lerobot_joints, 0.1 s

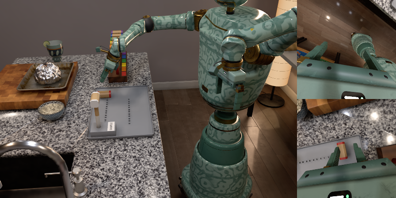R joints 87 38 -90 85 82 -87 93, 629 -253 108, 47 -15 -87, -28 -96 1, 42. L joints 18 135 -13 127 153 -82 41, 297 402 273, 0 0 -100, 0 -100 0, 110. Torso joints 385. Base. Camera 870 1189 837, -28 -81 -52, -94 34 -2
{"right_j1.pos": 87.3, "right_j2.pos": 38.2, "right_j3.pos": -89.6, "right_j4.pos": 84.5, "right_j5.pos": 82.3, "right_j6.pos": -86.9, "right_j7.pos": 93.2, "right_grip.pos": 38, "left_j1.pos": 18.2, "left_j2.pos": 135.3, "left_j3.pos": -13.4, "left_j4.pos": 126.8, "left_j5.pos": 152.8, "left_j6.pos": -81.5, "left_j7.pos": 41.4, "left_grip.pos": 100, "t1.pos": 384.8, "forward.pos": 0.0, "left.pos": 0.0, "turn_left.pos": 0.0}

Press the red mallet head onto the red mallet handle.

{"right_j1.pos": 84.0, "right_j2.pos": 33.9, "right_j3.pos": -90.3, "right_j4.pos": 81.1, "right_j5.pos": 77.9, "right_j6.pos": -83.9, "right_j7.pos": 94.7, "right_grip.pos": 38, "left_j1.pos": 18.3, "left_j2.pos": 135.3, "left_j3.pos": -13.4, "left_j4.pos": 126.9, "left_j5.pos": 152.8, "left_j6.pos": -81.5, "left_j7.pos": 41.4, "left_grip.pos": 100, "t1.pos": 384.9, "forward.pos": 0.0, "left.pos": -0.1, "turn_left.pos": 0.0}
